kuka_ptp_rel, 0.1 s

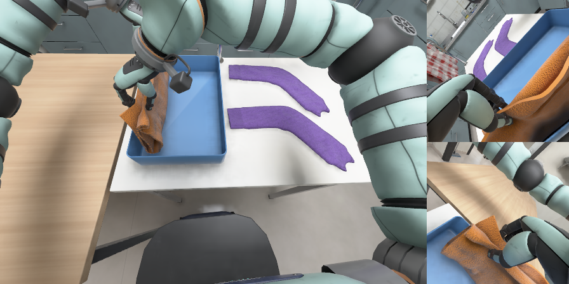R joints 108 36 -63 102 -105 71 163, 453 114 137, 0 4 -100, 5 100 4, 7, tips 12 35 103, 19 53 105, 3 55 105. L joints 98 44 -47 63 139 -109 -16, 635 104 134, 0 6 -100, 5 100 6, 5, tips 12 -21 105, 18 -40 105, 3 -37 104. Torso joints 115. Base. Head -6 46. Camera 230 -7 392, 44 -7 -90, -9 -100 3

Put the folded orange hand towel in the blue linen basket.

R: PTP_REL {A1 -0.73, A2 0.70, A3 -0.12, A4 0.87, A5 -0.21, A6 -0.35, A7 0.01}
R: GRIP(0.0)
L: PTP_REL {A1 -0.06, A2 -0.76, A3 -0.41, A4 0.06, A5 -0.92, A6 0.47, A7 0.21}
L: GRIP(0.1)
